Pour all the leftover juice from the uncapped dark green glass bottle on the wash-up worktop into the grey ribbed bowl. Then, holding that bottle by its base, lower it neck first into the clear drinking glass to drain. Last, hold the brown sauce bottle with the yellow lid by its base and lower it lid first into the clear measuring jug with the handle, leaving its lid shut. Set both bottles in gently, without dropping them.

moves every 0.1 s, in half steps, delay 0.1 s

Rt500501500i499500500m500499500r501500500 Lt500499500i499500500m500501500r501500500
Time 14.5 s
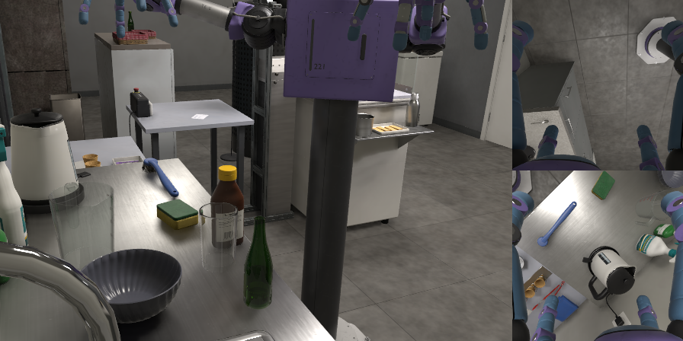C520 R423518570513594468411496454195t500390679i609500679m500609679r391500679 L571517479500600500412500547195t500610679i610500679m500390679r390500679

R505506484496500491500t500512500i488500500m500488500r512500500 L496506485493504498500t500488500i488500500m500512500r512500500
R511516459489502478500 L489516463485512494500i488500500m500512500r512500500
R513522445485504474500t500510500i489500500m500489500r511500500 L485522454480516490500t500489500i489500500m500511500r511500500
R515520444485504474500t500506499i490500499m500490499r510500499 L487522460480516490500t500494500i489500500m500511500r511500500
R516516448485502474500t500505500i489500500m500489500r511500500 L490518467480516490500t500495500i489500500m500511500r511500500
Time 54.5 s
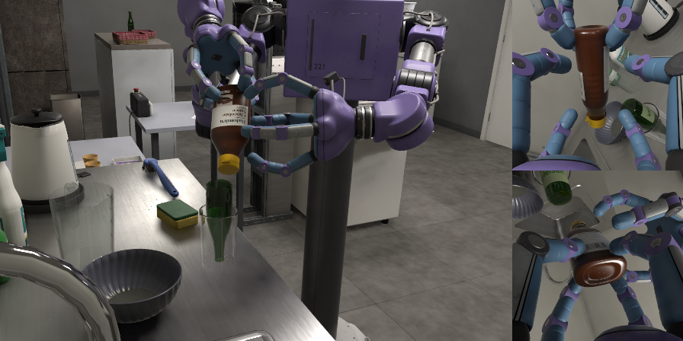C520 R486548487528558424554425463055t500464679i536499678m499539678r462501679 L504558474401508510511510599097t500559679i558500679m500442679r441500679

R421492485512526486500 L545496496t500499500
R408494485519540478500 L538498497r501500500
R396492486525552473500 L530498497
R390492488530560470500 L526498498
R388492487532564466500 L523496497
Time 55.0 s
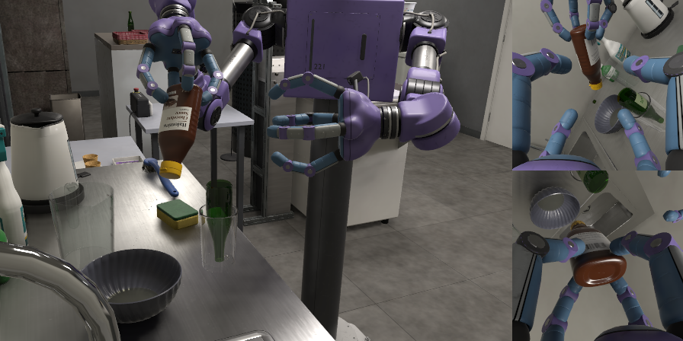C520 R461547483513569429518428433056t500464679i536500678m499539678r462500679 L513558473401508510511510599096t500558679i558500679m500442679r442500679

R386494486532566466500 L523498497
R388494485531564469500 L520498497
R396494486531558471500i484504493m503481492 L519498498
R403492488528554474500 L519498498
R414492490523550477500 L517500500
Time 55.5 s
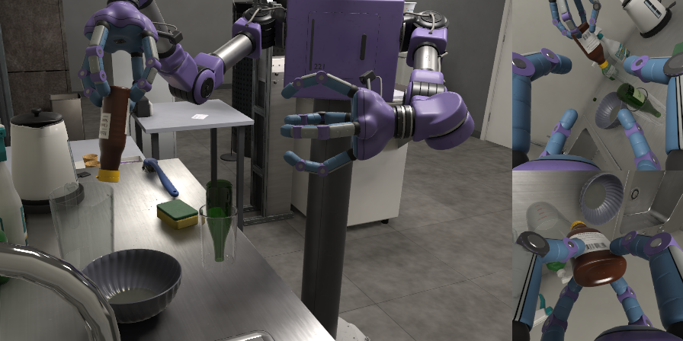C520 R432546479502586449458454422056t500464679i536500678m499539678r462500679 L519557473401508510511510599096t500558679i558500679m500442679r442500679

R426494491520544480500 L514498499
R442496494516532485500 L510498500
R461496495511522492500 L507500500
R480496497505512496500 L504500499
R494496499500506500500r521496490
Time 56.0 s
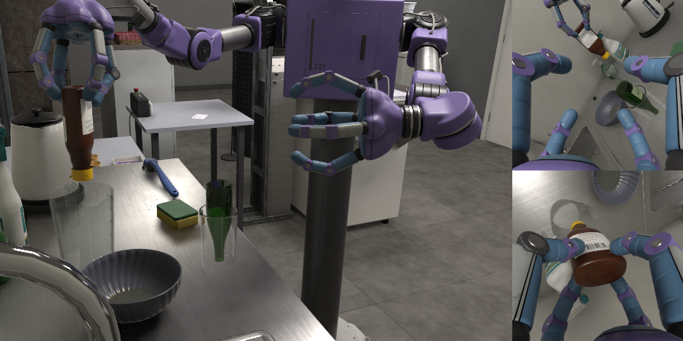C520 R418546478502592461433472431056t500464679i536500678m499539678r462500679 L522557472401508510511510599096t500558679i558500679m500442679r442500679

hold
hold
hold
R500506497
R501514494503500500500
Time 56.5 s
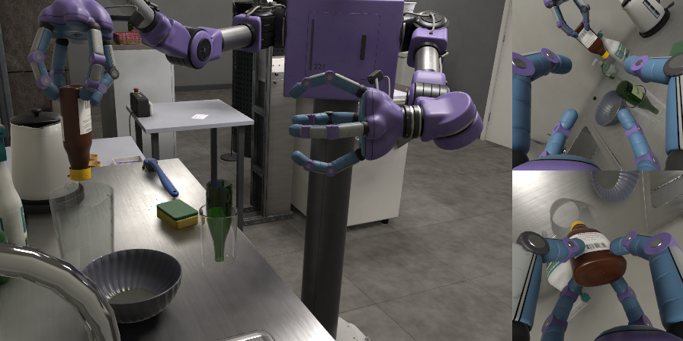C520 R418546478501592460433471432056t500464679i536500678m499539678r462500679 L522557472401508510511510599096t500558679i558500679m500442679r442500679

R501528492506502501500
R502540489506504501500
R502552489507504500500
R502560486509504498500
R502560489507504500500
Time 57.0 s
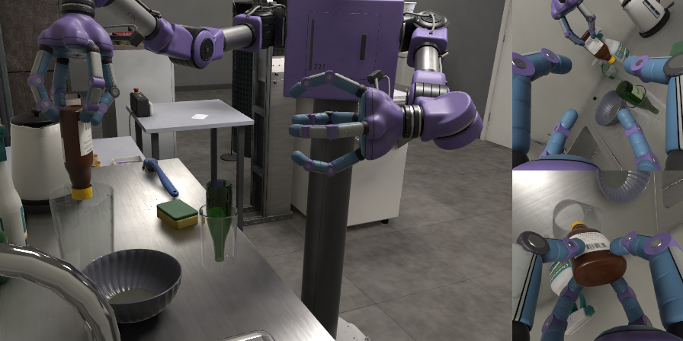C520 R418559475501594467430476432056t500464679i536500678m499539678r462500679 L521557472401508510511510599096t500558679i558500679m500442679r442500679

R501558492504504502500
R499558496
R500558497
R500556500500500500500
R498556501t499515493i484505493m503481492
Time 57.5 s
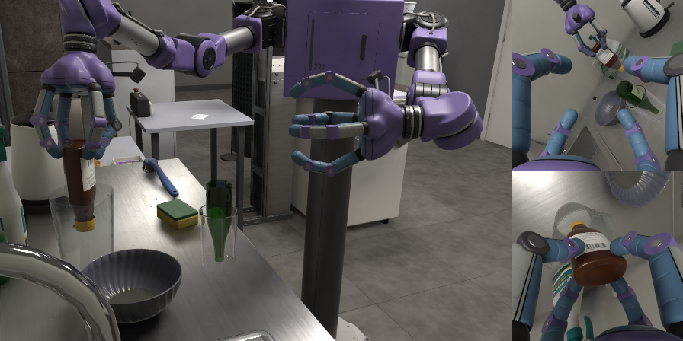C520 R419575474500595469429477433056t500464679i536500678m499539678r462500679 L521557472401508510511510599096t500558679i558500679m500442679r442500679

R498552501
R500546500
R501534502
R501526502t499514494r521495491
R500516500500500500500
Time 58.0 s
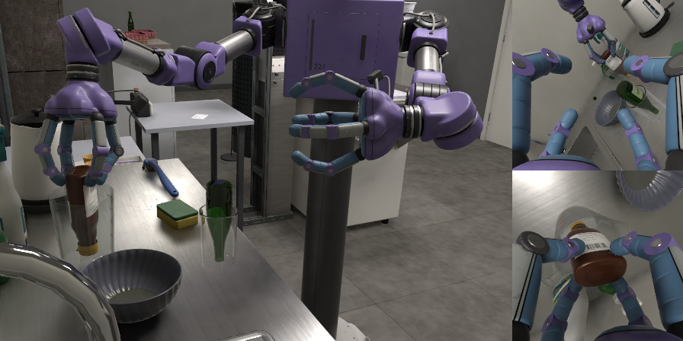C520 R418586474499595469430477433056t500464679i536500678m499539678r462500679 L521557472401508510511510599096t500558679i558500679m500442679r442500679

R500510500
R500504500
R500502500
hold
hold
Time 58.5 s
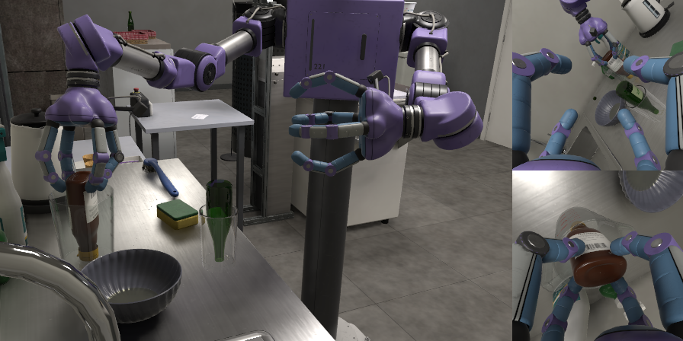C520 R418588474500595469429478433056t500464679i536500678m499539678r462500679 L522557472401508510511510599096t500558679i558500679m500442679r442500679

Rt499514494m504480492
R500502500t499514494
R500504500t499514494
R501506502t499514494
R500498500t499514494
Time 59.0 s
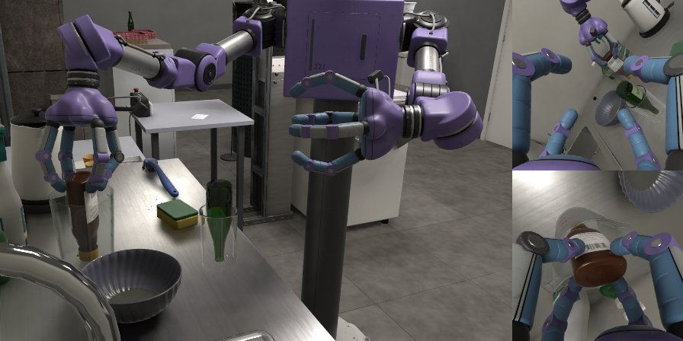C520 R419588474500595469429478433055t500464679i536500678m500539678r462500679 L522557472401508510511510599096t500558679i558500679m500442679r442500679

Rt499514494
Rt499514494
Rt499514494
Rt499514494
Rt499514494
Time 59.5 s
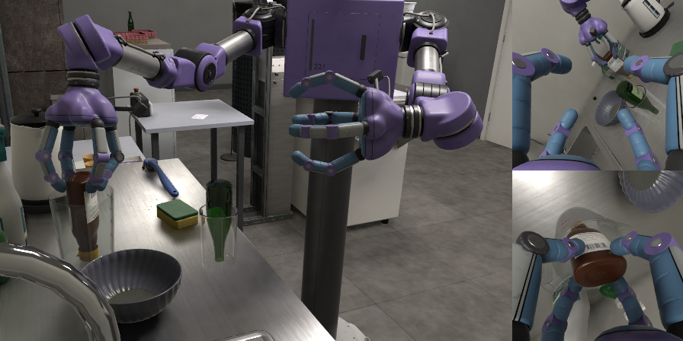C520 R418588474500595469429478433056t500464679i536500678m500539678r462500679 L521557472401508510511510599096t500558679i558500679m500442679r442500679

Rt499507497i492503497m502490497r511497496
Rt500501500i499500500m500499500r501500500
Rt500498500i502500500m500502500r498500500
Rt500496500i504500500m500504500r496500500
Rt500492499i508501499m501507499r493499499
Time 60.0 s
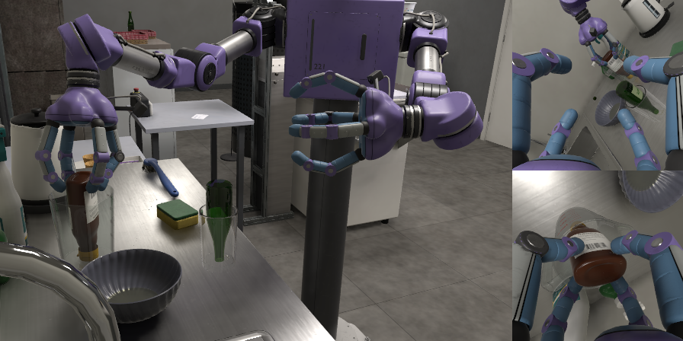C520 R419588474500595469429478433061t500461679i538500679m499542679r460501679 L522557472401508510511510599096t500558679i558500679m500442679r442500679

Rt500491500i509501500m501507500r493499500
R498498501t500495500i506500500m501502500r496499500
R498494501t500499500i502500500r499500500
R500484500m500498500
R501470502
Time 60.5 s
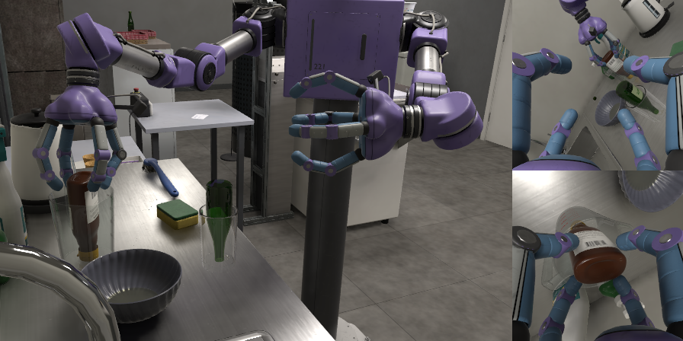C520 R418586474499595469429478433072t500454679i546500679m500546679r454500679 L521557472401508510511510599096t500558679i558500679m500442679r442500679

R502454506
R504438512498500501500
R507434522496500501500
R513440533492500503500
R516448541489500506500
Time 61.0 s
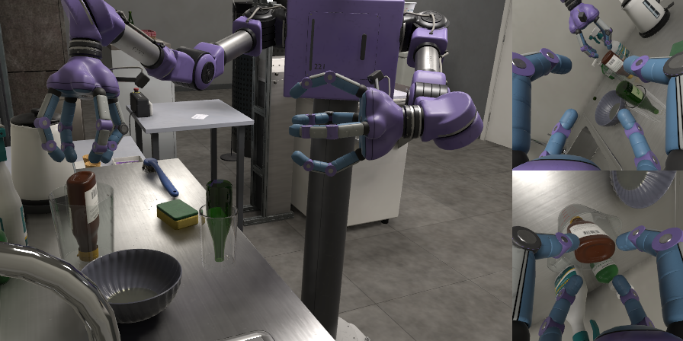C520 R420571479498594465430474434071t500455679i546500679m500545679r454500679 L522557472401508510511510599096t500558679i558500679m500442679r442500679

R521454547486500505500
R524460555485500506500
R523468553485498506500
R517478539490498503500
R513488523496500501500
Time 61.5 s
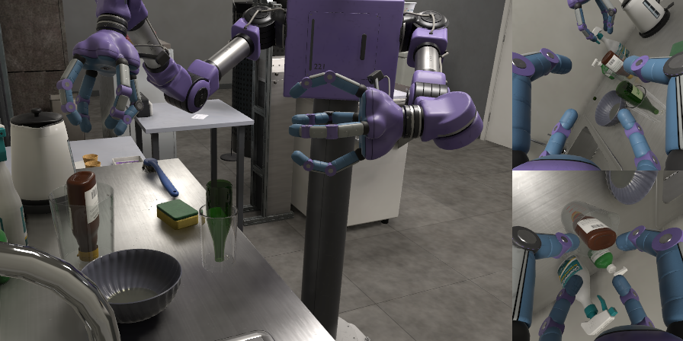C520 R425561491492588452432460438071t500455679i546500679m500545679r454500679 L522557472401508510511510599096t500558679i558500679m500442679r442500679

hold
hold
R500500500500498500500
hold
hold
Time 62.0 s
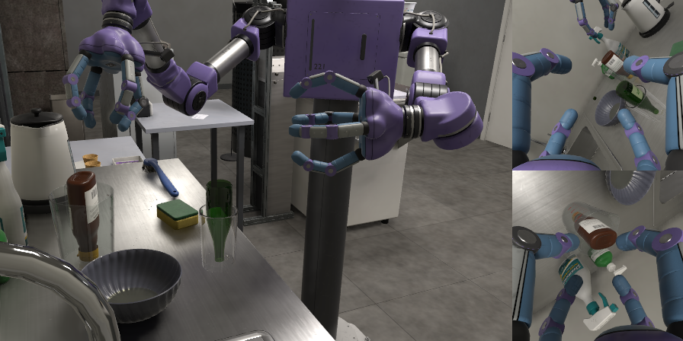C520 R426560492491587452432459439071t500455679i546500679m500545679r454500679 L522557472401508510511510599096t500558679i558500679m500442679r442500679

hold
hold
hold
hold
hold
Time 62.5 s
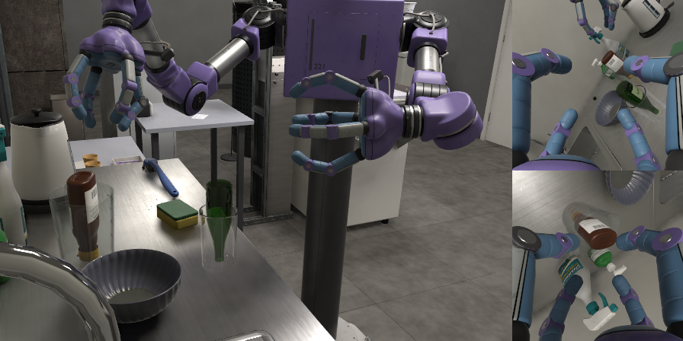C520 R426560492492587452432459438071t500455679i546500679m500545679r454500679 L522557472401508510511510599096t500558679i558500679m500442679r442500679

hold
hold
hold
hold
hold
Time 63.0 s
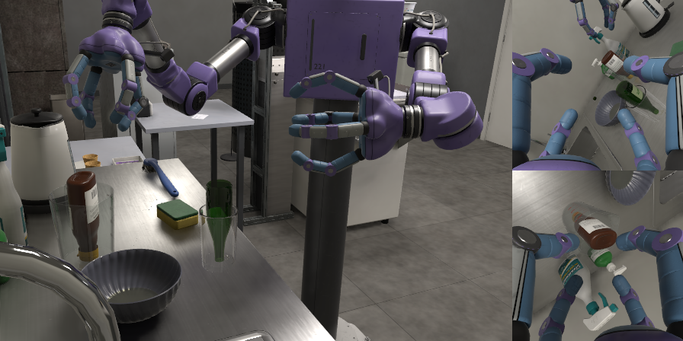C520 R426560492492587452432459438071t500455679i546500679m500545679r454500679 L521557472401508510511510599096t500558679i558500679m500442679r442500679

hold
hold
hold
hold
hold
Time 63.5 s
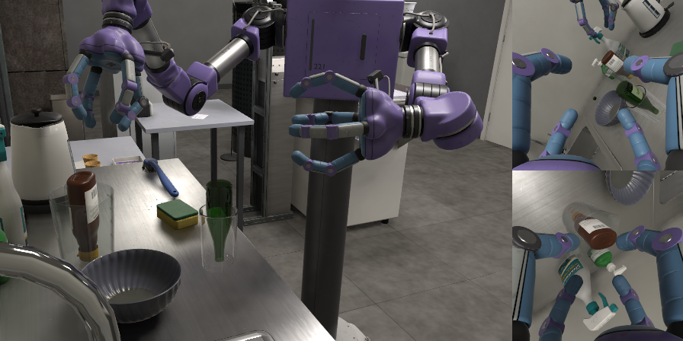C520 R426560492492587452432459438071t500455679i546500679m500545679r454500679 L521557472401508510511510599096t500558679i558500679m500442679r442500679

done
